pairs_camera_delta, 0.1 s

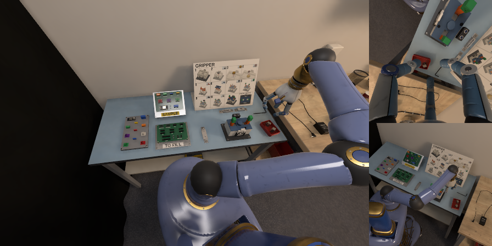R 429 -69 641, -2 53 85, -13 -84 52, 45, tips 0 -31 147, 27 15 146, -27 15 147. Base. Camera 700, 0 -58 -81

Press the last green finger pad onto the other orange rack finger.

position x=+37 y=-4 z=-4 rotation rx=-3.5 ry=+1.2 rz=-0.9 grip=+1 thumb thumb_x=+0 thumb_y=+1 thumb_z=+0 index index_x=+0 index_y=+0 index_z=+0 middle middle_x=+0 middle_y=+0 middle_z=+0 | base forward=+0 left=+0 turn_left=+0.0
